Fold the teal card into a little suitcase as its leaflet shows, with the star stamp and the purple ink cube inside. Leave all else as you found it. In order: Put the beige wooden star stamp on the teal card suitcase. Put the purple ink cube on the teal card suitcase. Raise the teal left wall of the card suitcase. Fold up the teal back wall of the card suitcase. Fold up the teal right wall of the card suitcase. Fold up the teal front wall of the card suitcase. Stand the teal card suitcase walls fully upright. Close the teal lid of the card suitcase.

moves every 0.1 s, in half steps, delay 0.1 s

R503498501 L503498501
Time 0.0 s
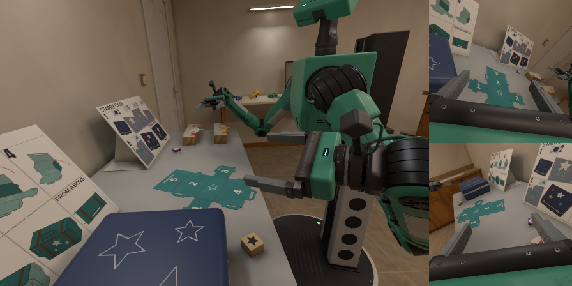C520 R487543497461521410409509542110e576593565 L519541336420512559551462577110e619598341

R503494501 L503494501
R503484501e500484500 L503484501e500484500
R503468501e502470499 L503468501e499470503
R503456501e500458500 L503456501e500458500
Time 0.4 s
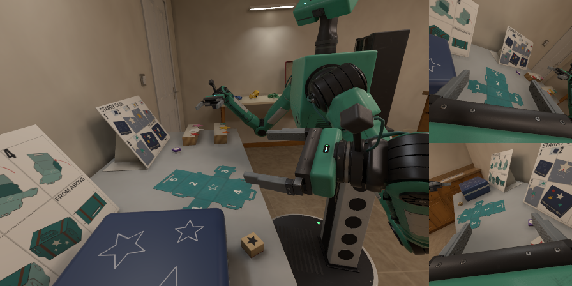C520 R487539497461521410409509542110e576590565 L519538336420512559551462577110e619594341

R503448501e495454503 L503446501e498454492
R503446501e495454503 L503446501e498454492
R503454501e498458501 L503454501e499458498
R503458501e502460499 L503458501e498460501
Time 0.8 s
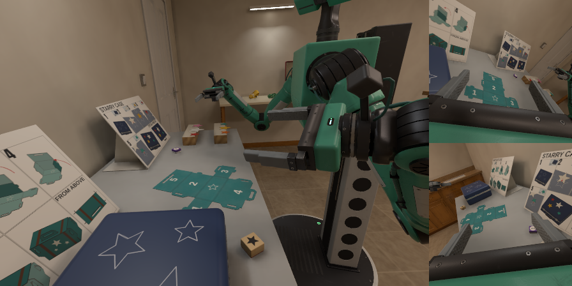C520 R487528497461521410409509542110e575580566 L519527336420512559551462577110e619585340

R503458501e500458500 L503456501e498458501
R503456501e500458500 L503454501e499456498
R503456501e500458500 L503456501e500458500
R503458501e499460498 L503458501e501460502
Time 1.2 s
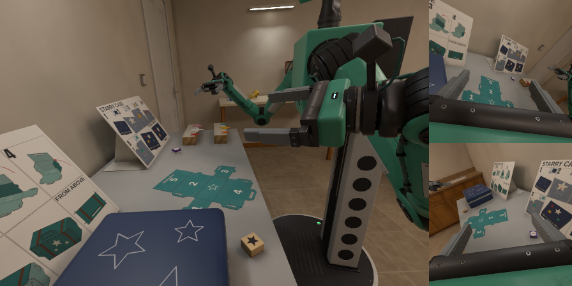C520 R487521497461521410409509542110e575573566 L519519336420512559551462577110e619578340

R503458501e501460497 L503458501e499460503
R503466501e505462497 L503466501e501462506
R503478501e508472498 L503478501e503472510
Le503488505
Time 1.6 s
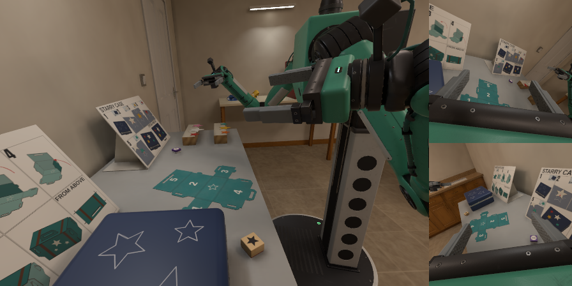C520 R487513497461521410409509541110e576563565 L519511336420512559551462577110e619568341

hold
hold
hold
hold
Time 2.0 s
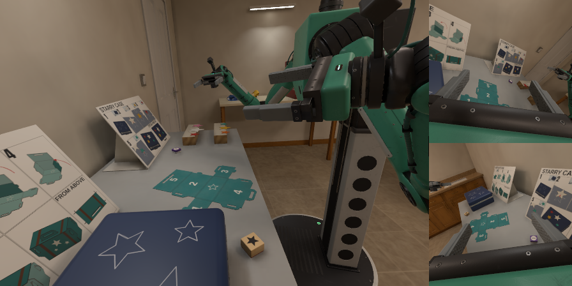C520 R487513497461521410409509541110e576563565 L519511336420512559551462577110e619567342

B497502501
B489507506
B477514513
B464521519
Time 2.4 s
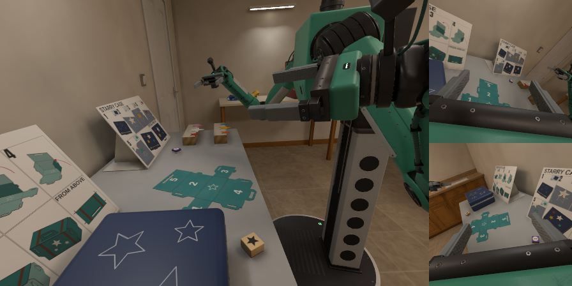C520 R489513492463521410409509540110e578563560 L524511331419512557550463578110e625567338

B455527524
L508500494 B450529526
B450529527
B455526525
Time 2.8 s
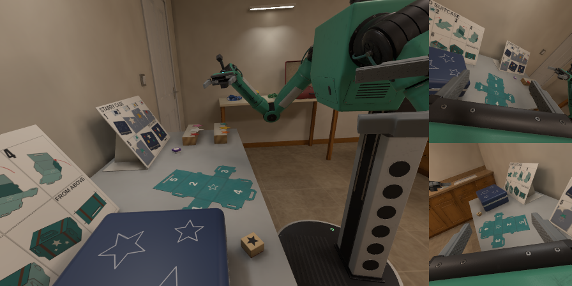C520 R503512467469521407406509534110e585563546 L548511309415512552545462581110e644567326

B463522521
B474516514
B486508507
hold
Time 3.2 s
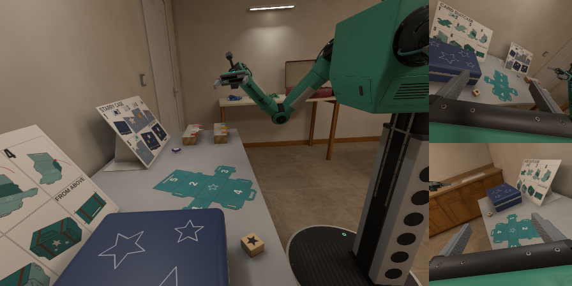C520 R514512450474521406405509529110e592563530 L568511294413512548540462583110e664567315

hold
hold
hold
hold
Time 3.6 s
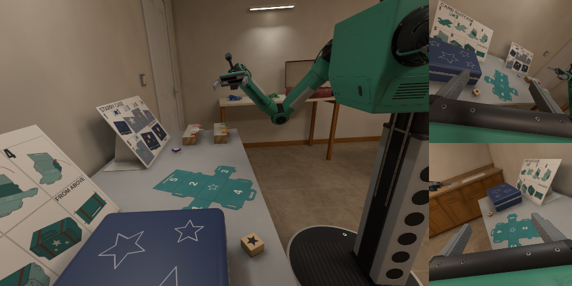C520 R513513450474521406405509529110e593563530 L567511295413512547540462584110e666568314

hold
hold
hold
hold
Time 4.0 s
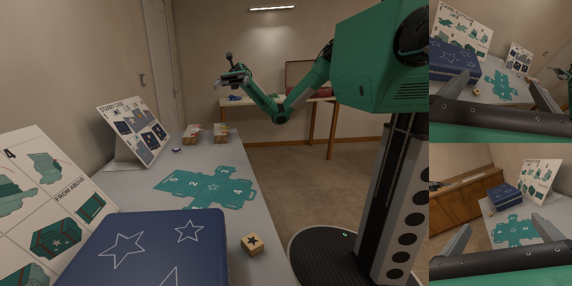C520 R514513450474521406405509529110e593563529 L567511295413512547540462583110e666568314

R491506504505502497460 L490506503498498496460
R478514511511504495460 L475514503498496492460
R456528519519506493469 L448528508495492485460
R441540525526508489500 L428542511493488477500
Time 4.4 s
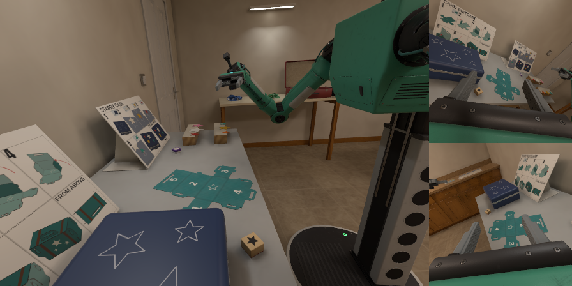C520 R508516452472529408406510532069e590560531 L561515295412518544535462585066e665566311

R431548527530512488500 L417550517491486473500
R427552529531512487500 L417554521492484470500
R426558530531512487500e457462499 L423554525489482470500
R427560532531512487500e459466494 L429554528489482470500
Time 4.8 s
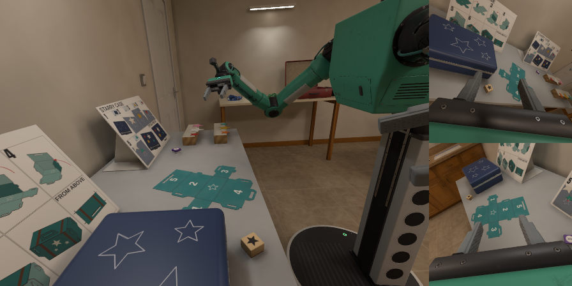C520 R492528458469551420410511541067e581551533 L543527299414540533517461591066e662560301

R427566532530512489500e460468491 L436554534489482470500e454470443
R427570532530512489500e462470487 L443554537489480470500
R430574530527512491500 L450554538489480470500
R432574529525512492500 L455554540489480470500
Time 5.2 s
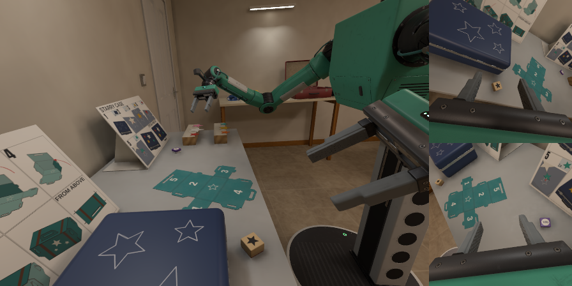C520 R476543464468570436414508551067e572544531 L529539307422560518496467594066e652553289

R435578530525512492500 L465556542489480470500
R435578527523512493500 L470556544488480470500
R439578526520510495500 L477558543488480472500
R443576524517508494500 L483562542488480472500
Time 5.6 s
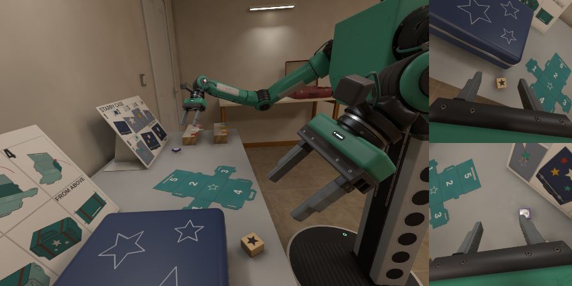C520 R461560470468581451419504558067e565540525 L522552316436577501475478594066e635547280

R448570521515508495500 L487566542488478472500
R453562519513506498500 L492568542487478473500
R467546514509504500500 L495570545488480475500
R478528511 L498568546489484478500e425528533
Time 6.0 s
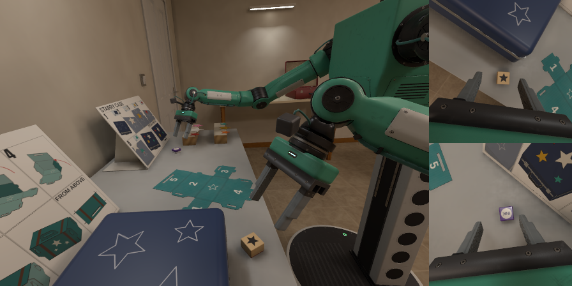C520 R451573474469586460421500562067e559536517 L519567324453587485457493590066e617547281

R493514504 L500552536492488484500e444508517
L503534523496494491500e463492503
L504516512500498496500e481492498
hold
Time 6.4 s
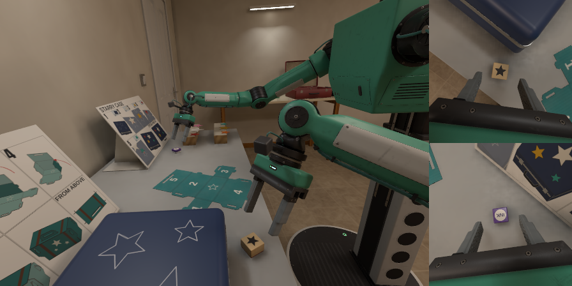C520 R450575474469586461422500562067e559535516 L519576330462590478452500588066e609548282

hold
R501498502
hold
hold
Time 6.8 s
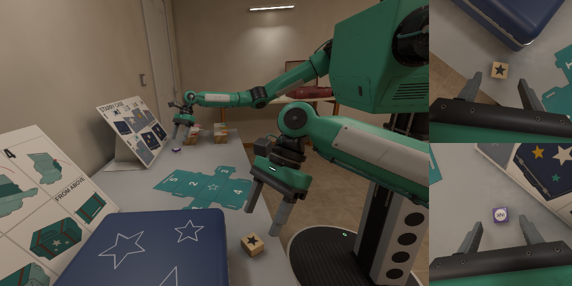C520 R450575474469586461422500562067e559535516 L518576330462590479452500588066e608547282

R503496501 L503496501
R505494502 L504494503
hold
hold
L503498501
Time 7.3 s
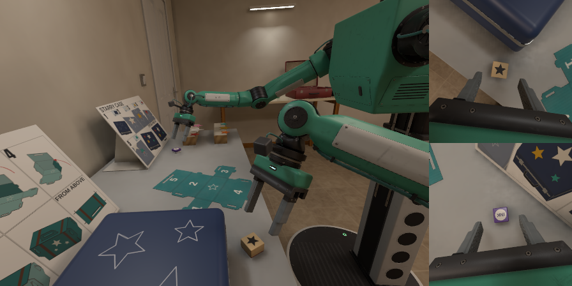C520 R450575474468586461422500562067e559535517 L519575330462590479452500588066e608547282

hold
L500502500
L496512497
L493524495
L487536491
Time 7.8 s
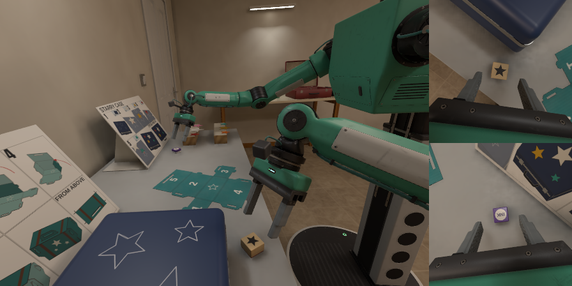C520 R450575474468586461422500562067e559535517 L518578329462590479452500588066e609548282

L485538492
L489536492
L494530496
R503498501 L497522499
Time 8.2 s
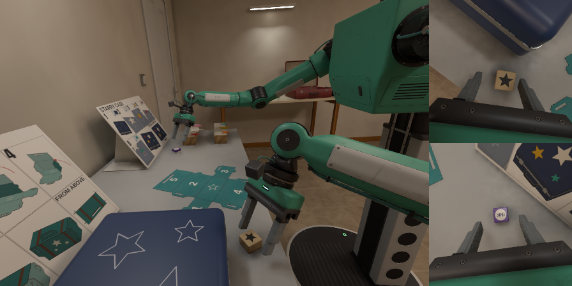C520 R450575474468586461422500562067e559535517 L515586327462590479452500588066e610550284

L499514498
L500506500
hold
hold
